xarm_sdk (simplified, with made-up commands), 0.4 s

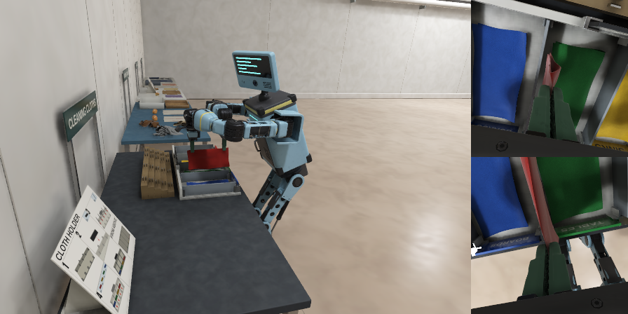R 362 109 195, 0 0 -100, 1 -100 0, 2. L 553 111 193, 0 0 -100, 0 -100 0, 2. Base. Camera 723 1722 743, -24 -91 -34, -97 25 4
right.set_servo_cartesian([362.2, 109.4, 195.0, -180.0, 0.0, 0.6])
right.set_gripper_position(17)
left.set_servo_cartesian([552.6, 111.2, 193.4, 179.9, 0.0, 0.1])
left.set_gripper_position(17)
base.move(0.0, 0.0, 0.0)

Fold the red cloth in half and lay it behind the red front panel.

right.set_servo_cartesian([362.2, 109.9, 195.0, -179.9, -0.1, 0.6])
right.set_gripper_position(24)
left.set_servo_cartesian([552.7, 111.7, 193.3, 179.9, 0.0, 0.1])
left.set_gripper_position(24)
base.move(3.5, -66.1, 0.0)
